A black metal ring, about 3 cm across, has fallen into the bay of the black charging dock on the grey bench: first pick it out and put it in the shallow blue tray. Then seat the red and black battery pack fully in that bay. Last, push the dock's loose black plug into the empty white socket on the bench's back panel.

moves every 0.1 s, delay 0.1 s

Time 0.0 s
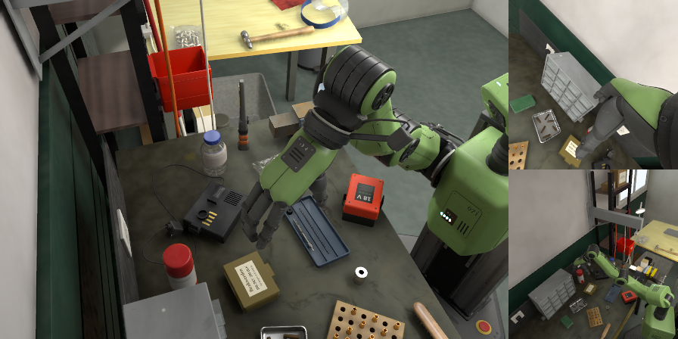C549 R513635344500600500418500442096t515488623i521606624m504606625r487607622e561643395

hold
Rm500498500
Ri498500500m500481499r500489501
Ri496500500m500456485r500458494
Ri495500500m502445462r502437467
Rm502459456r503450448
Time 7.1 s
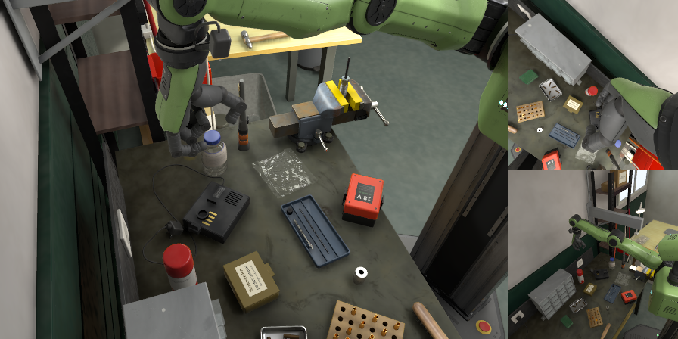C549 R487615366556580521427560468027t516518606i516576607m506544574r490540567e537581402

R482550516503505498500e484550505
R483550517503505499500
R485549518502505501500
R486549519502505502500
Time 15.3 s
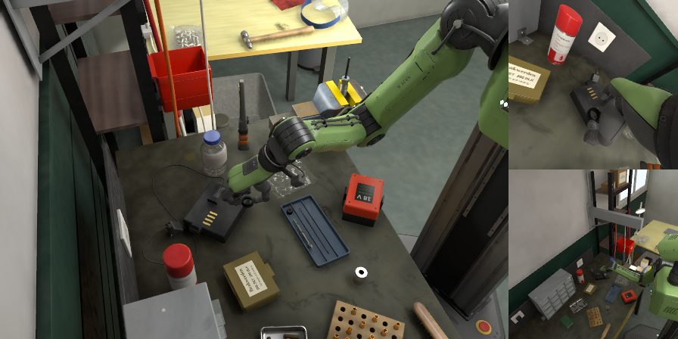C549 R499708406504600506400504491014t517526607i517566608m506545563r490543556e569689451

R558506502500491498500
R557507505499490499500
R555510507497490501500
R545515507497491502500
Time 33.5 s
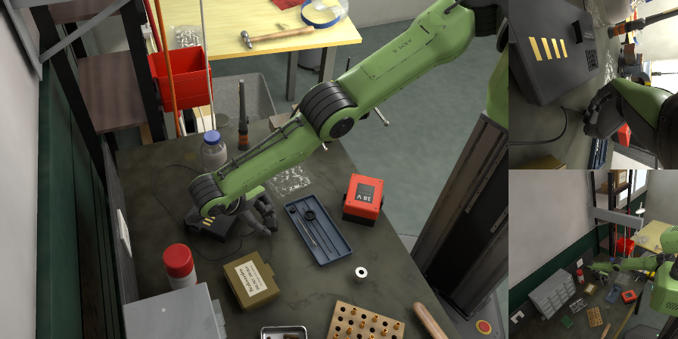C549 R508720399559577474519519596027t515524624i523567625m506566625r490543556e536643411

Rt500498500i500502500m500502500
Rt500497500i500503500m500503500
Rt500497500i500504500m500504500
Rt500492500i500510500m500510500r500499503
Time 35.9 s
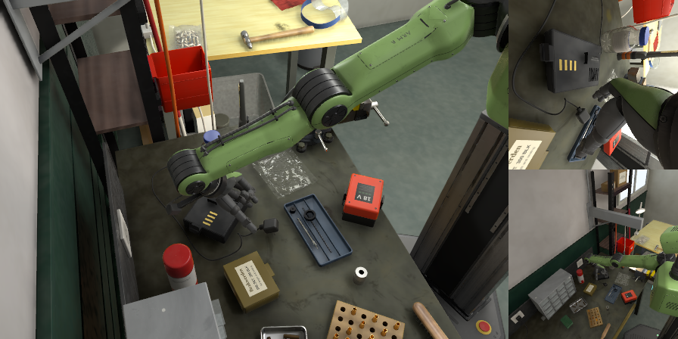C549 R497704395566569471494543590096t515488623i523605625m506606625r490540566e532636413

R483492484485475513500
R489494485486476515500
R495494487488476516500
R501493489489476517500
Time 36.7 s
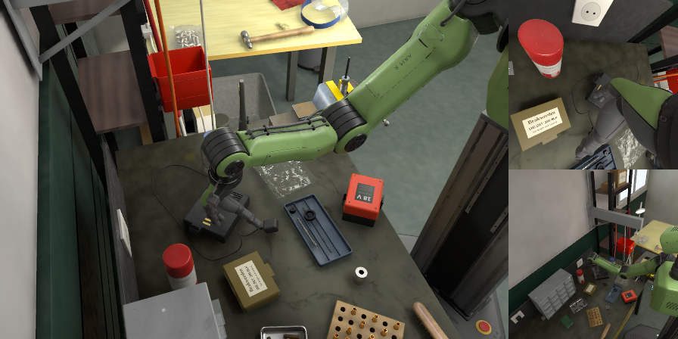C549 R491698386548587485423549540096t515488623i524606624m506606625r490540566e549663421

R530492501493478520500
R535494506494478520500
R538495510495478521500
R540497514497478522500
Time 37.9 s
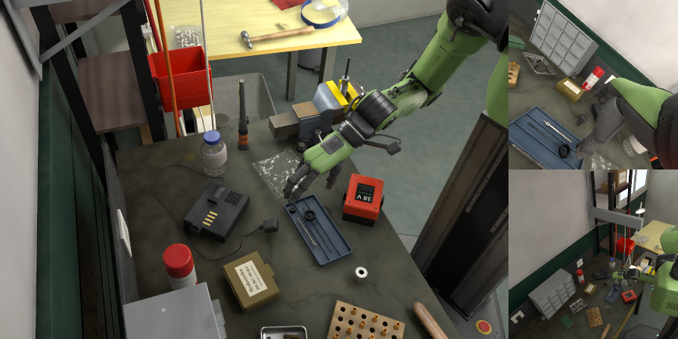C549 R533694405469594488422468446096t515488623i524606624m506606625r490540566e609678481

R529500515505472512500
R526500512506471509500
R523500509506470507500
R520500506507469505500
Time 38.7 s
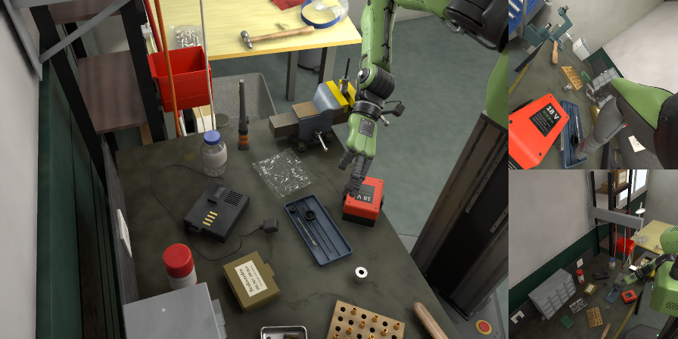C549 R553694413464589471499469405096t515488623i524606624m506606625r490540566e581632517

R513497501508470502500
R511497501509470502500
R510496501509470501500
R510495501509470501500
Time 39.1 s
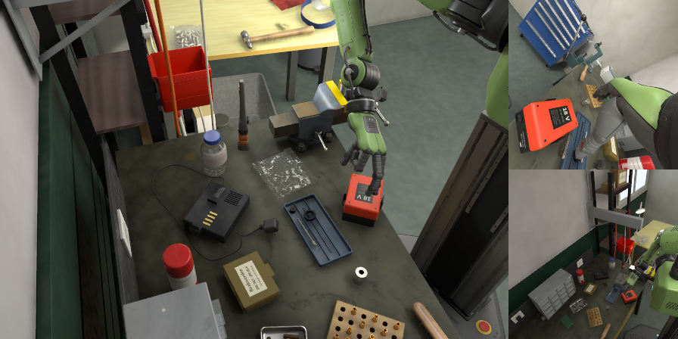C549 R559693414474591468540480411096t515488623i524606624m506606625r490540566e554610509

R509494501509470501500
R508494501510469501500
R507494501510470501500
R505493501509472501500
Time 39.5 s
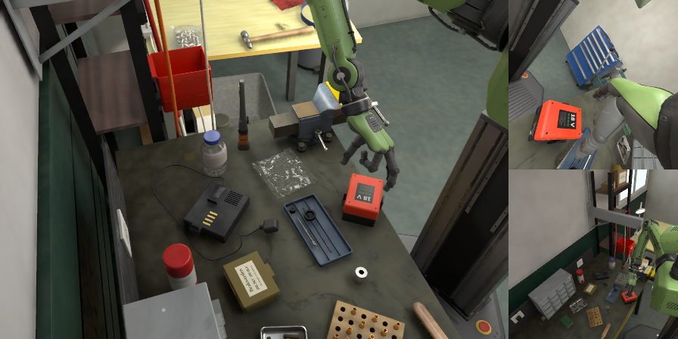C549 R564691414486595472575491434096t515488623i524606624m506606625r490540566e534590485

R505493502508476501500
R504494502506481501500
R502496502504488501500
R500498501502494501500
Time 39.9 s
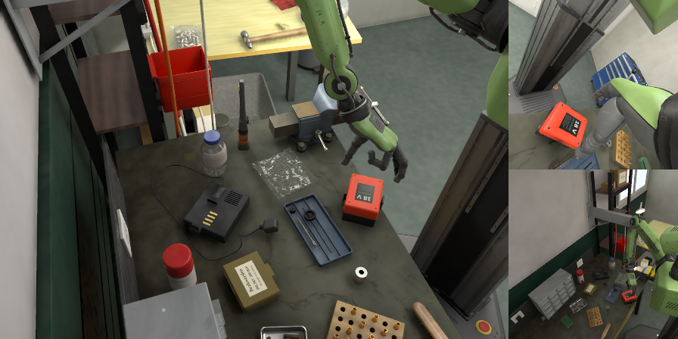C549 R566688415493598479593499464096t515488623i524606624m506606625r490540566e526577460

R500500501501498500500
hold
hold
hold
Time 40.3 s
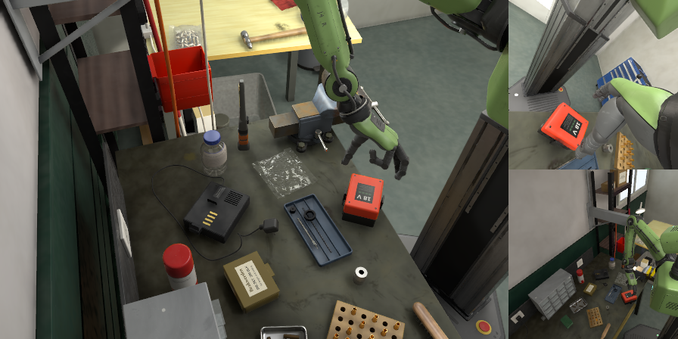C549 R566688416494598481595500469096t515488623i524606624m506606625r490540566e526575456

hold
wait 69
R500503499e500503499
R500510499e500510499
R500519500e500518500
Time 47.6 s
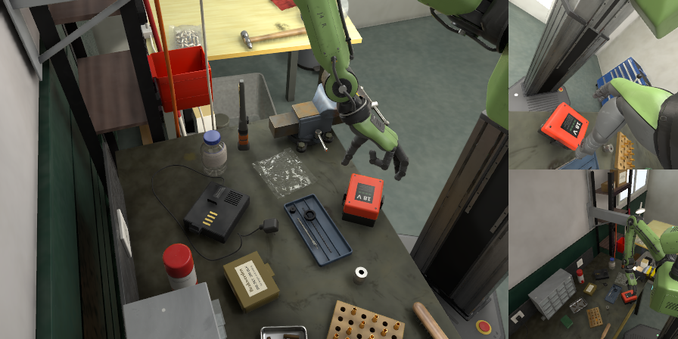C549 R566689416494598481595500469096t515488623i524606624m506606625r490540566e526576456

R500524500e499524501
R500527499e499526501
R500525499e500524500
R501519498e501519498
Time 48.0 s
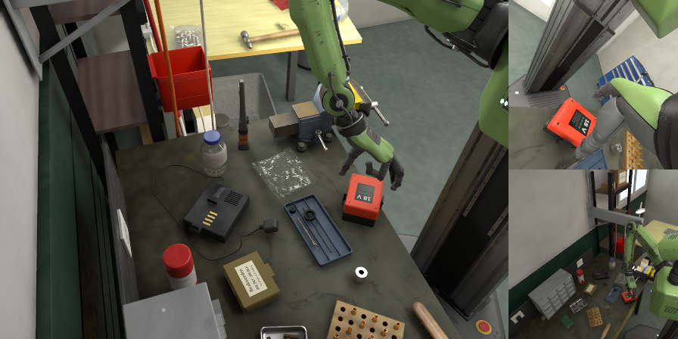C549 R566699416494598481595500469096t515488623i524606624m506606625r490540566e526585456

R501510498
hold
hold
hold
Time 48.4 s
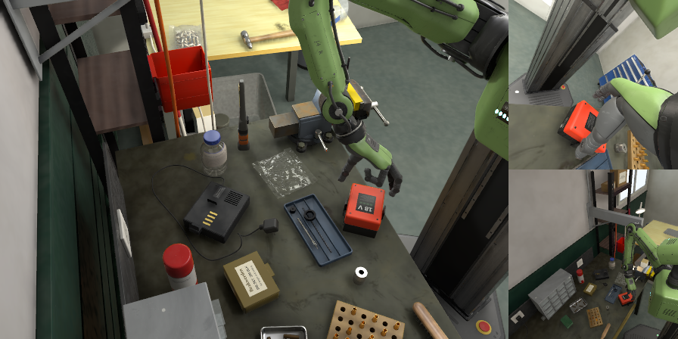C549 R566702416494598481595500469096t515488623i524606624m506606625r490540566e526590456

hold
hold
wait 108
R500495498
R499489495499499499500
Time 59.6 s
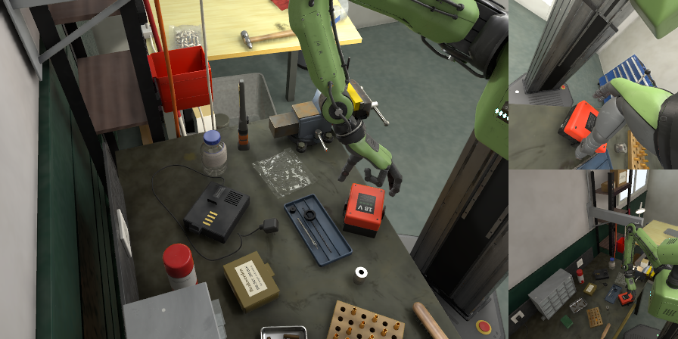C549 R566702416494598481595500469096t515488623i524606624m506606625r490540566e526590456

R499479490498499499500
R499470487497499499500
R499465486496499499500
R499466487495500499500
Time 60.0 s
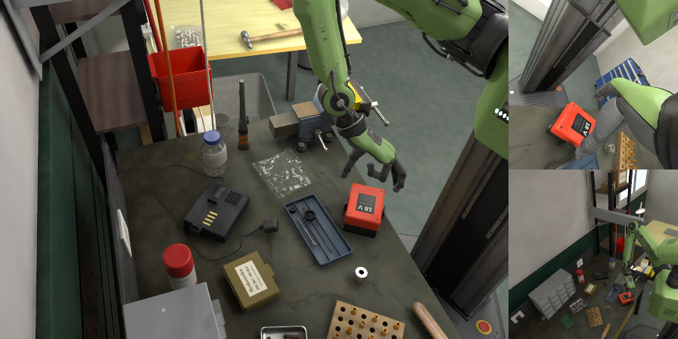C549 R566693411496597478595497470096t515488623i524606624m506606625r490540566e529583456

R499474491496500499500
R499483494497500499500
R499492497
hold
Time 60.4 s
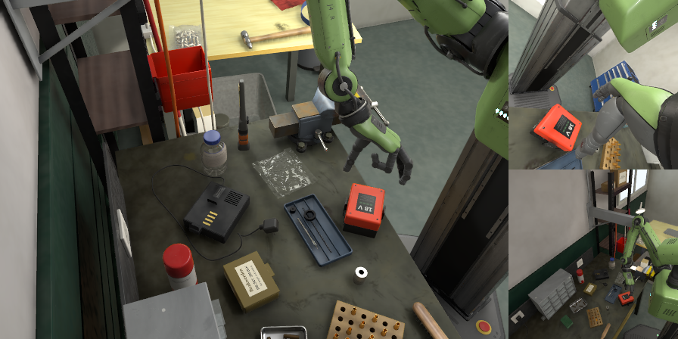C549 R565683408497596473595495471096t515488623i524606624m506606625r490540566e534575460

hold
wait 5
R501503500
R501509500e500509500
R500517500e500517500
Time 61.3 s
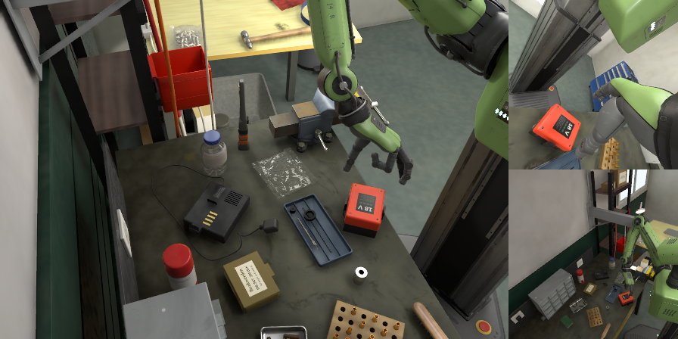C549 R565683408497596473595495471096t515488623i524606624m506606625r490540566e534575461

R499524499e499523501
R500528499e498528501
R500527499e498527501
R501525499e499524500
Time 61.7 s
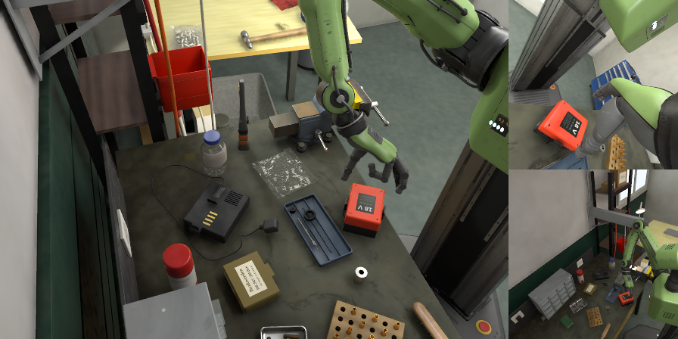C549 R565692408497596473595495470096t515488623i524606624m506606625r490540566e534585461

R500523498e500522500
R501520499e501521500
R500515499e503515500
hold
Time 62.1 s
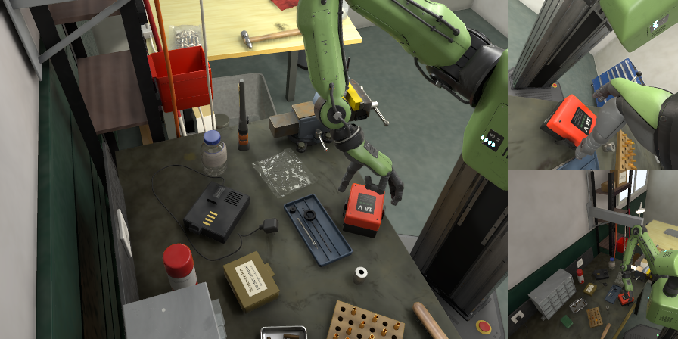C549 R565702408497596473595495471096t515488623i524606624m506606625r490540566e534595461

hold
hold
hold
hold
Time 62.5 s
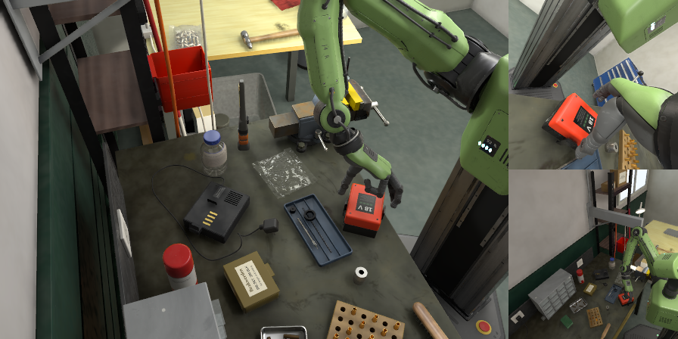C549 R565704408497596473595495471096t515488623i524606624m506606625r490540566e535596461

hold
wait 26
R500505499e500505501
R500513499e500513501
R500520500e500521500
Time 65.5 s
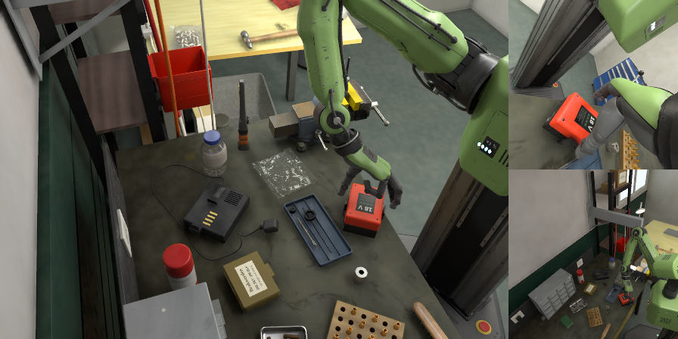C549 R565706407497596473595495471096t515488623i524606624m506606625r490540566e534597461

R500523500e499523500
R500524500e499524500
R500519499e501520501
R500510499
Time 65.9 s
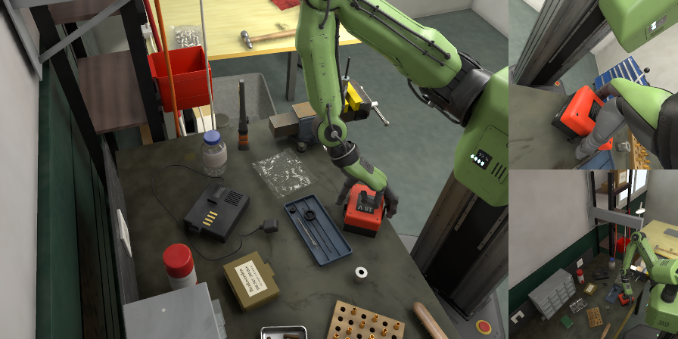C549 R565715408497596473595495471096t515488623i524607624m506606625r490540566e534606461

Ri500498501
R500501500i500497501
hold
Ri500496501
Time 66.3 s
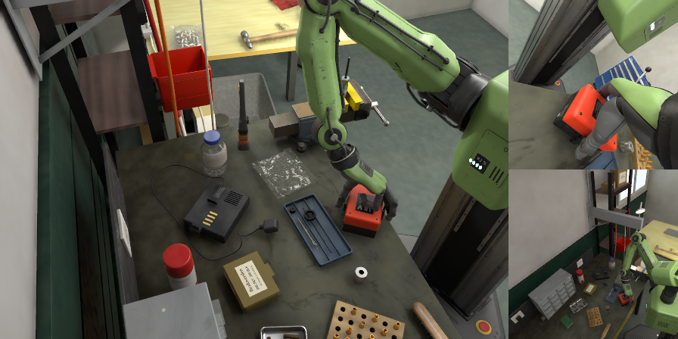C549 R566716407497596473595495471096t515488623i524607624m506606625r490540566e535609461

Ri500497501
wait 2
Rt500506502i500494502m500497500
Ri500495502m500495500
hold
Ri500496501m500495500
Ri500498501m500495500
Rt501505502m500495500
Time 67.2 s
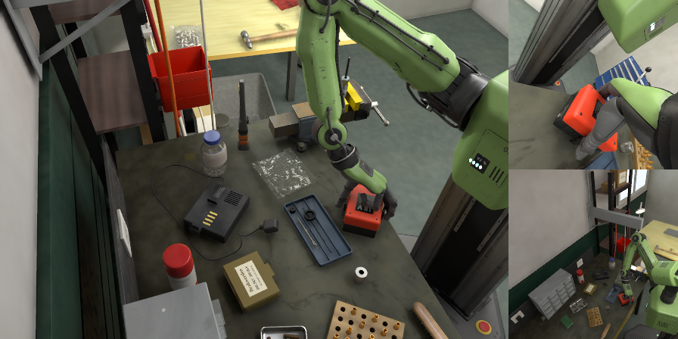C549 R566716408497596473595495471096t514487623i524608624m506599625r490540566e535609461

Rm500499500
Rt501517504i499493502m500495500r500500499
Rt501530505i499486504m500489500r500500497
Rt501540503i498480505m500483499
Ri498481505m500483500r500500497
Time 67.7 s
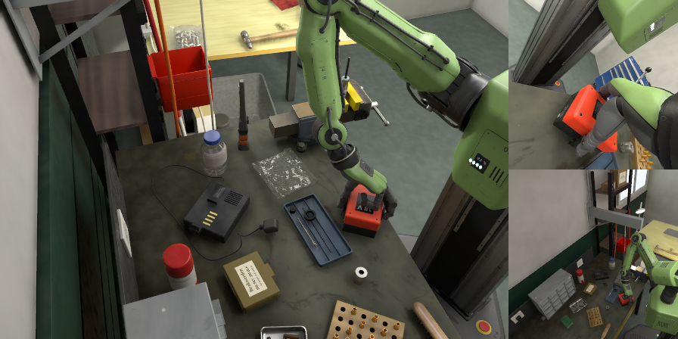C549 R566716408497596473595495471093t514493624i524606624m506597625r490540564e535609461

Rt501534502m500484499r500500497
hold
Rr500500497
hold
Rt502534502i499485503r500501497
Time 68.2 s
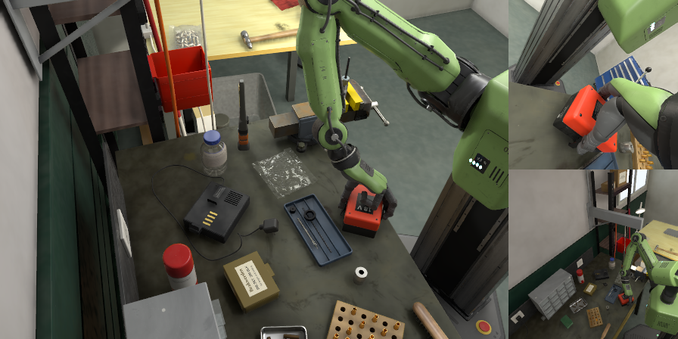C549 R566716408497596473595495471091t514494624i524603625m506596625r490540560e535609461

R499500500
R500497499
R500493499501499500500i499486503m500486499r500501498
R500489499502499499500
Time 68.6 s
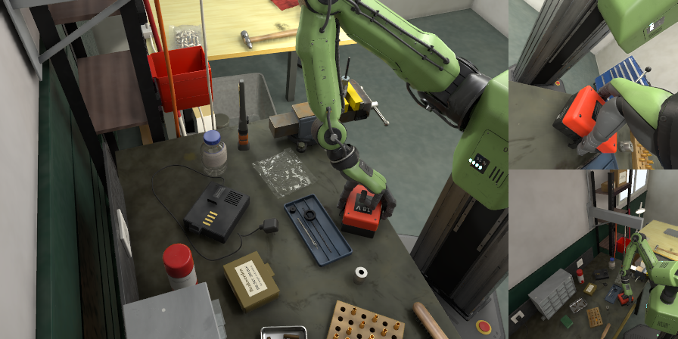C549 R565716407497596473595495471090t514493624i524602625m506595626r490541557e535608461

R501486499502499499500
R501486499502499499500
R501487500502499499500
R500491500
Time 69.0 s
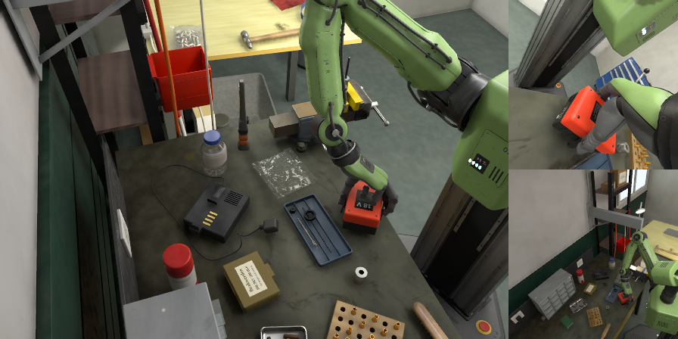C549 R565711407498597476596494472089t515493624i525601626m506594626r490542556e538604460

R500495500
hold
hold
R500494499501501500500
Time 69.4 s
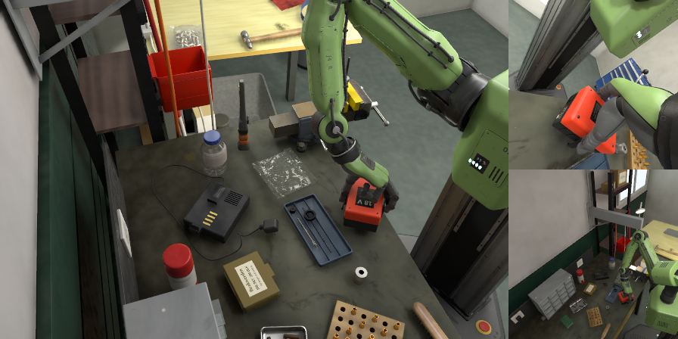C549 R565709407499597477596494472089t515493624i525601626m506594626r490542556e539602460

R500489498501504499500
R495483495501508499500
R487480492501512500500i498489502r499501500
R475482490500515500500
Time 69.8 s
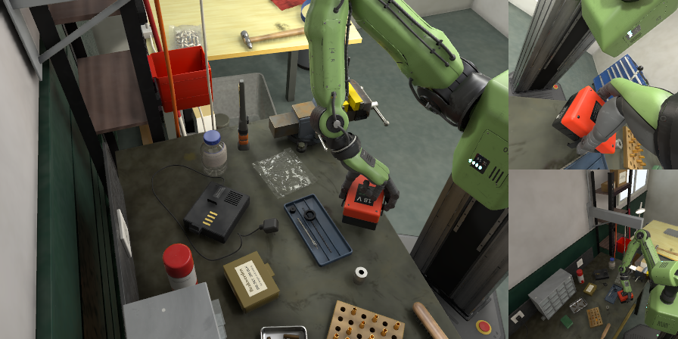C549 R564704406498598478593494465089t515493624i525601626m506594626r490542556e541600462

R466485488500518500500
R460489489499519501500
R459491491499519501500
R458493492499519501500e500508511
